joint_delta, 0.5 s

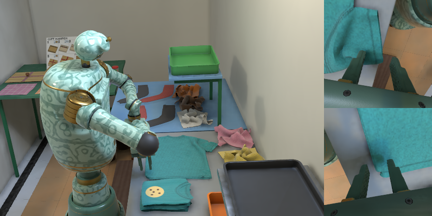R joints 76 26 -109 124 83 -95 45, 297 -74 45, 7 1 -100, 100 -1 7, 33. L joints 40 58 -80 141 77 -107 24, 235 212 43, 0 0 -100, -100 1 0, 44. Torso joints 354. Base. Camera 414 -1637 1027, -1 92 -40, 100 0 -5

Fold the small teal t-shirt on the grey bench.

R459495489458449527472500 L461485488449428552458497 B500500500
